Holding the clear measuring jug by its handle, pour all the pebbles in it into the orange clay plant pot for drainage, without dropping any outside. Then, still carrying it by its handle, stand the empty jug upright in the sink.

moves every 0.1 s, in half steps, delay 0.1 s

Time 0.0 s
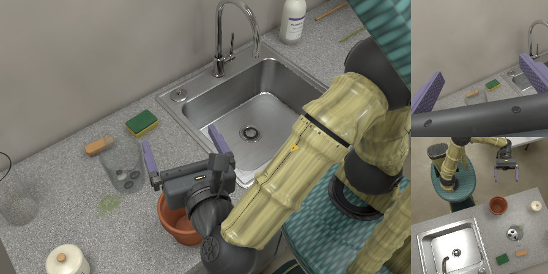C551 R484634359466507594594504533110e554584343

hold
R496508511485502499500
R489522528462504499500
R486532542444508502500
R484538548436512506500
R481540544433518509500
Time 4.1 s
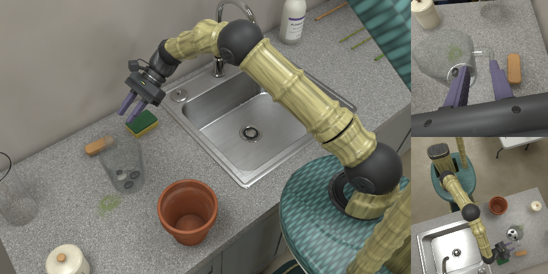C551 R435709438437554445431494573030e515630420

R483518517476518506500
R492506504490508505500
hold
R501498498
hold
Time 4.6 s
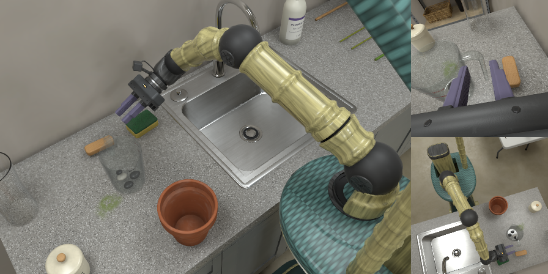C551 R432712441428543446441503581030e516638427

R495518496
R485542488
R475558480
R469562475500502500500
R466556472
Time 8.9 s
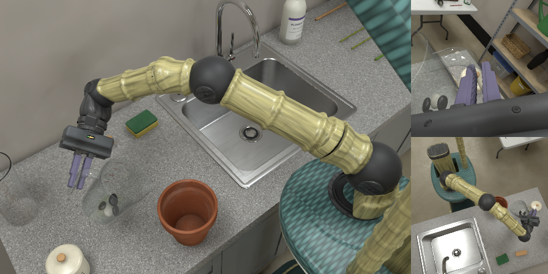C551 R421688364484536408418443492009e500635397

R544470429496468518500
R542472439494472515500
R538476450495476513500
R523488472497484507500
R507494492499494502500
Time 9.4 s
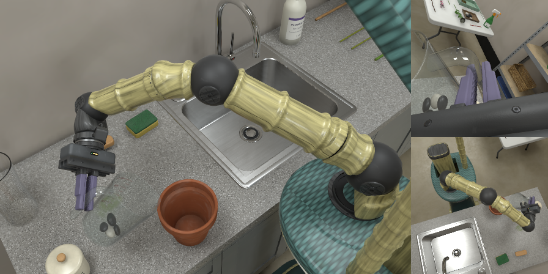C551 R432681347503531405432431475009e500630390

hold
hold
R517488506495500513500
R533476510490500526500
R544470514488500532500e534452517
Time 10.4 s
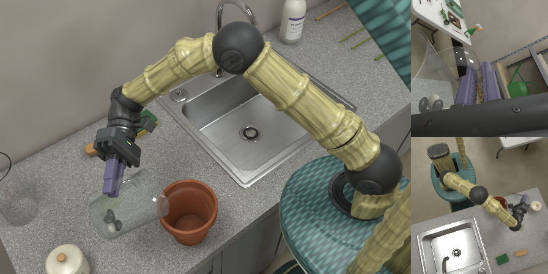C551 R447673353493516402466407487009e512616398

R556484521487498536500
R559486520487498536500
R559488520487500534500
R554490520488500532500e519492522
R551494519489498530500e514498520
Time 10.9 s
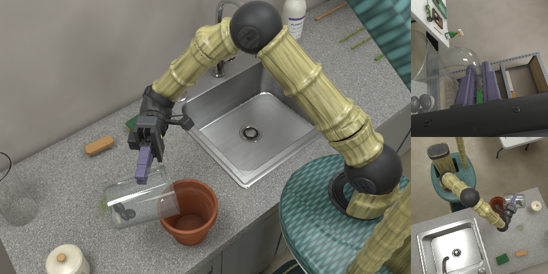C551 R463669359490501400499400499009e520611406

R547496518488498527500e513502522
R545496517488498526500
R542498518490500526500
R543500516490500526500
R543502516491498524500
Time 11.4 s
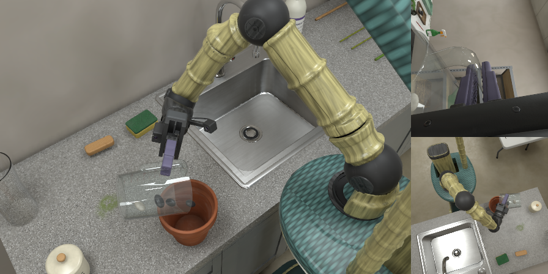C551 R475668364492488401525404510009e524611412

R543504516491498524500
R543506516491500524500
R543508516491500524500
R539508515492500522500
R522504508494500515500
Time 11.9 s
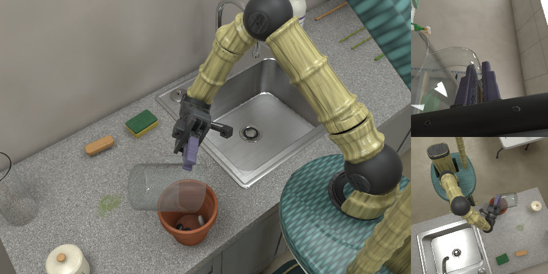C551 R487670368496478402546413517009e528614420

R507502503
hold
hold
R500498500
hold
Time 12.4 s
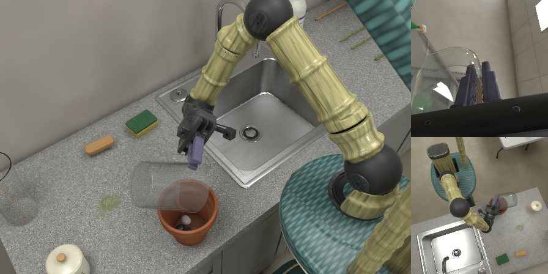C551 R489671369497477403550415519009e528615422

R500498500499500502500
hold
hold
hold
hold
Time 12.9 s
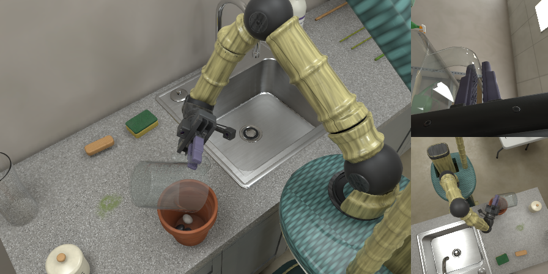C551 R489671369497476403550416519009e528615422

hold
hold
hold
hold
hold
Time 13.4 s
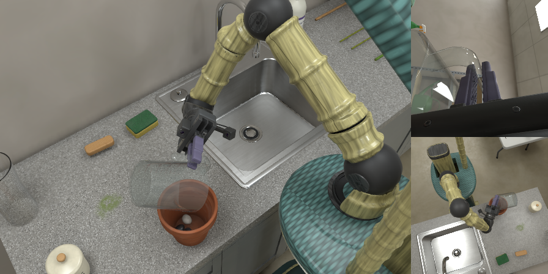C551 R489671369497477403550416519009e528615422

hold
hold
hold
hold
hold
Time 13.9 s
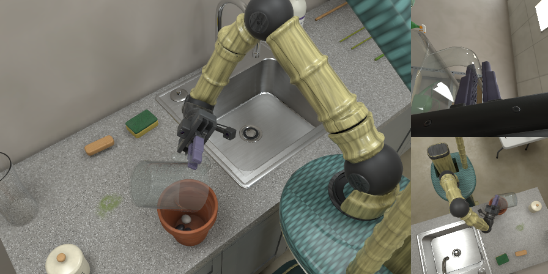C551 R489671369497477403550416519009e528615422

hold
hold
hold
hold
hold
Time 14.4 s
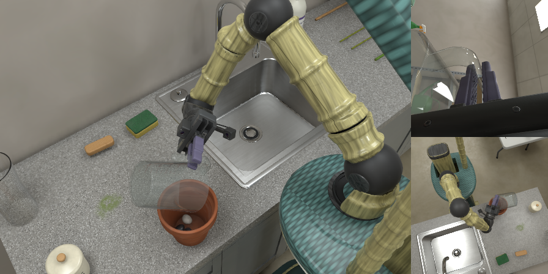C551 R489671369497477403550416519009e528615422

hold
hold
hold
hold
hold
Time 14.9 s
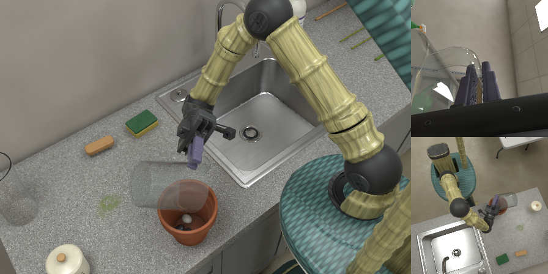C551 R489671369497477403550416519009e528615422

hold
hold
hold
hold
hold
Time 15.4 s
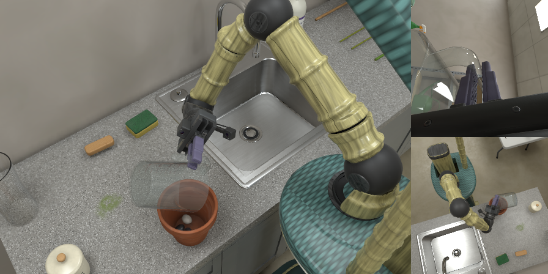C551 R489671369497477403550416519009e528615422

hold
hold
hold
hold
R501498496
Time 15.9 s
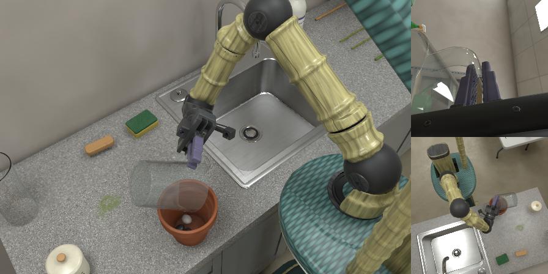C551 R489671369497476403550416519009e528615422

hold
R499500502
R497496501501500498500
R478476492505500487500
R456454481509500476500e502460454
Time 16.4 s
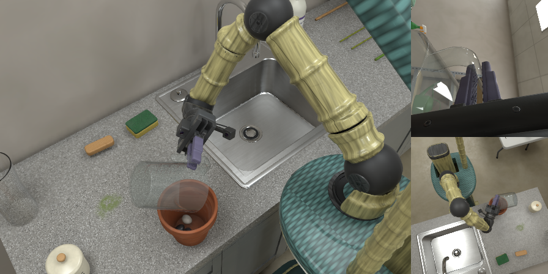C551 R488670369497477403548414518009e528615422

R438440472513500466500
R431434472516498457500
R447444489518498451500
R469460508522496448500
R499478525522494448500
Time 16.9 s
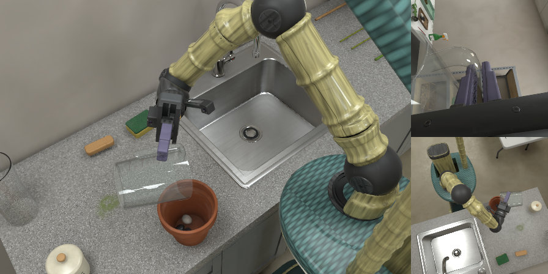C551 R473655365493495400511401504009e530603408

R522494538522492448500
R546512549523490449500
R562526557525488450500
R572538563525488452500e506496502
R579546568526486454500
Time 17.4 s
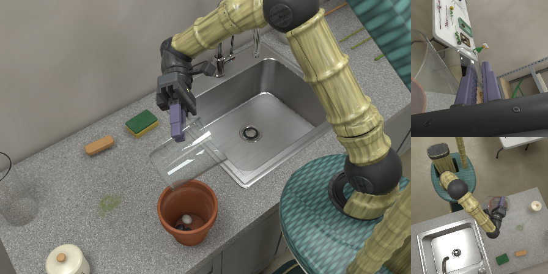C551 R483657377506519402463409481009e535599405

R578554570525484456500
R574560570523484462500
R572564570523484466500
R572564570523482468500
R570566569522482470500
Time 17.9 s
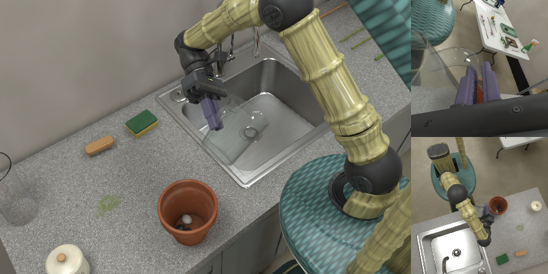C551 R504673396529534411437436455009e534602410

R568566570523482472500
R567566572522482476500
R566566574521482478500e476538523
R564566573521484478500
R563568573520484480500
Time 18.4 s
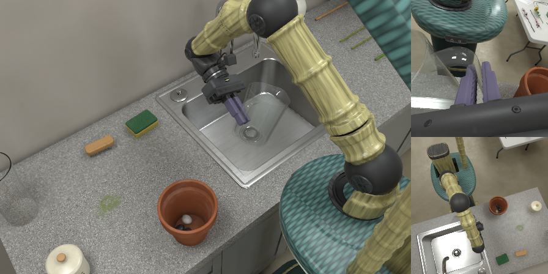C551 R522691416552541425434464435009e529610417

R563568573520482482500
R563568573519482484500
R559572571521484484500
R558574569520486486500
R555578565518488487500
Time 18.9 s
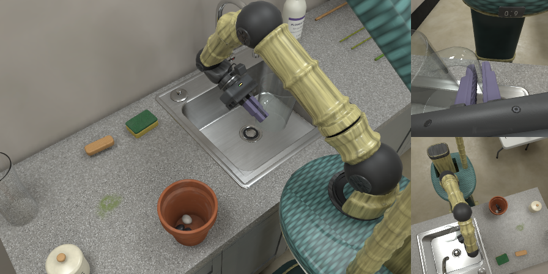C551 R539710436568544442440488421009e524623425

R550584559517488489500
R539594544512490492500
R525602531508492495500
R513608516
R505610504
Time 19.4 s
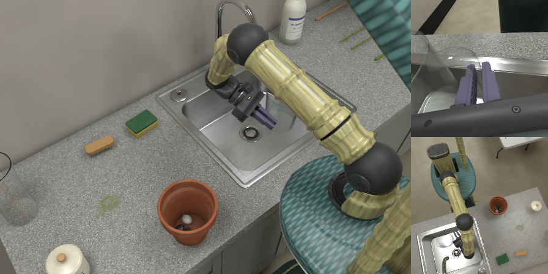C551 R549735449576544453447502416009e520642434

R502610501
R500604500
R501592498
R501580498
R501562498
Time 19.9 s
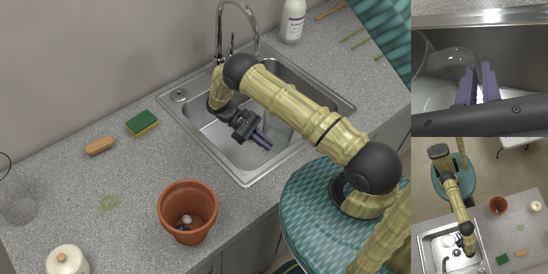C551 R549763449577544453447502415009e518667439

R500544500
R500524500
hold
hold
R500498500503500499500
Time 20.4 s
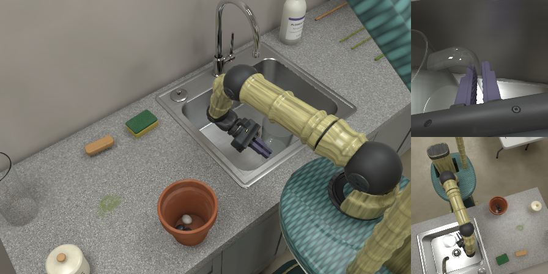C551 R549772449576544453447502415009e519677440

hold
hold
hold
R500504500
R500508500
R500510500501500498500
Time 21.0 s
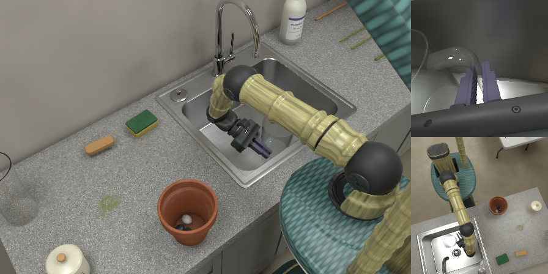C551 R549772449577544453447502415009e518678439

R500510500
R501510498
R500498500
hold
R502498501
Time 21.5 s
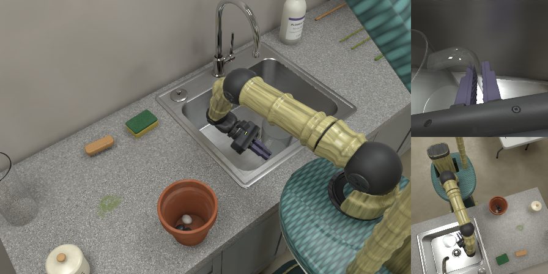C551 R549774449577544453447503415009e519680439

hold
R498498499
hold
R500498500500500500521
hold
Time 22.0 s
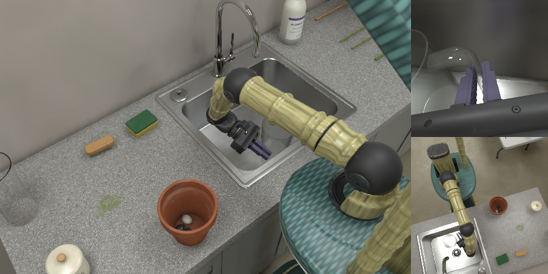C551 R549774449577544453447503415009e519680439

hold
hold
hold
R486492508
R467480520
R458458527
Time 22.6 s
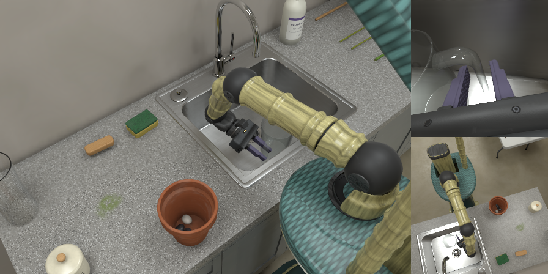C551 R547773450577544453447503415030e518680439

R460436526
R475418516
R490406505500500500540
R498398499500500500540
R501396498500500500540
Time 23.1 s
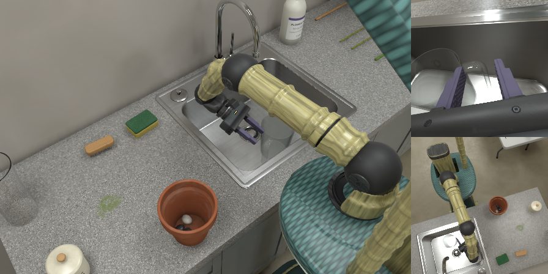C551 R540752455577544453447503415054e517667438

R503402499498500499540
R503408499498500499527
R500420500
R500432500
R500456500
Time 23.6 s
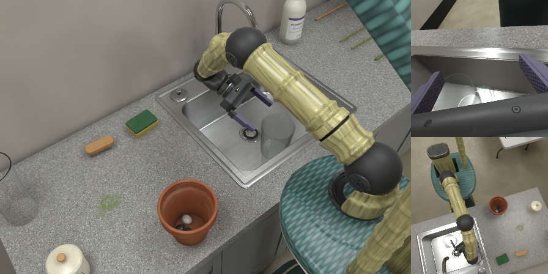C551 R540727455577544453447502415110e519645434

hold
R500498500
hold
hold
hold
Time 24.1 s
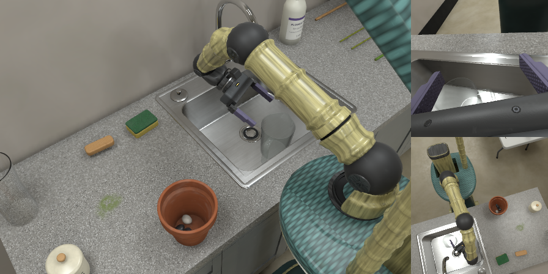C551 R540723455577544453447502415110e520641433

hold
hold
hold
hold
hold
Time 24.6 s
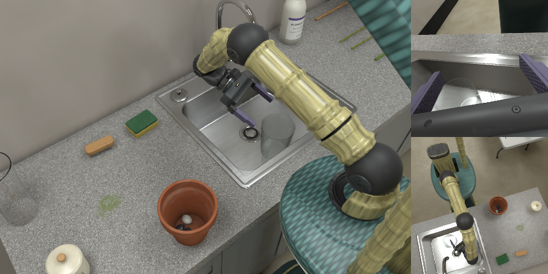C551 R540723454577544453447502415110e520641433

hold
hold
hold
hold
hold
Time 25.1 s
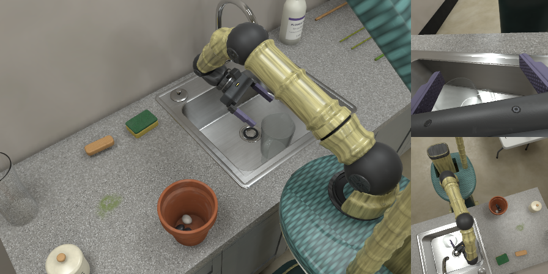C551 R540723455577544453447502415110e520641433

hold
hold
hold
hold
hold
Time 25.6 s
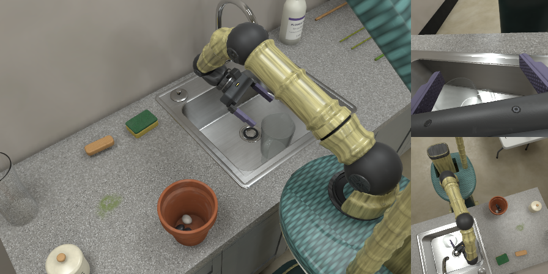C551 R540723455577544453447502415110e520641433

done
